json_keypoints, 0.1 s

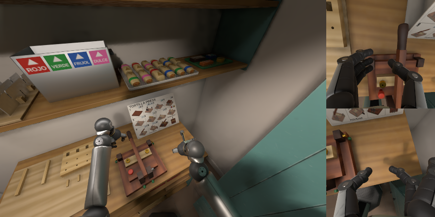R 491 -111 174, 51 11 -85, 32 -95 7, 39, tips 0 -30 145, 23 102 129, 0 28 147, -23 102 129. L 539 297 168, 23 2 -97, 42 -90 8, 34, tips 0 27 144, 23 -26 146, 0 -26 146, -23 -25 146. Base. Head 0 41. Camera 137 0 811, 75 0 -66, 0 -100 0
{"right": {"points": [429.6, -124.1, 276.0, 481.2, -82.7, 171.6, 500.0, -139.0, 175.5], "thumb": [0.0, -29.5, 144.8], "index": [23.0, 102.4, 128.9], "middle": [0.0, 27.6, 146.9], "ring": [-23.0, 102.2, 129.4]}, "left": {"points": [511.9, 295.4, 284.9, 550.4, 272.9, 170.3, 527.6, 322.0, 165.8], "thumb": [0.0, 26.5, 144.2], "index": [23.0, -25.9, 146.2], "middle": [0.0, -25.5, 146.4], "ring": [-23.0, -25.2, 146.4]}, "base": [0.0, 0.0, 0.000], "head": [-0.001, 0.717]}

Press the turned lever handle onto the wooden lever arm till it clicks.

{"right": {"points": [429.9, -124.2, 275.9, 481.6, -82.9, 171.5, 500.3, -139.0, 175.4], "thumb": [0.0, -29.2, 144.7], "index": [23.0, 101.9, 129.6], "middle": [0.0, 27.5, 146.8], "ring": [-23.0, 102.0, 129.6]}, "left": {"points": [517.1, 233.0, 282.5, 553.6, 216.6, 166.0, 528.0, 265.8, 164.3], "thumb": [0.0, 28.0, 144.4], "index": [23.0, -26.0, 146.3], "middle": [0.0, -25.7, 146.5], "ring": [-23.0, -25.7, 146.5]}, "base": [0.1, 0.1, 0.000]}
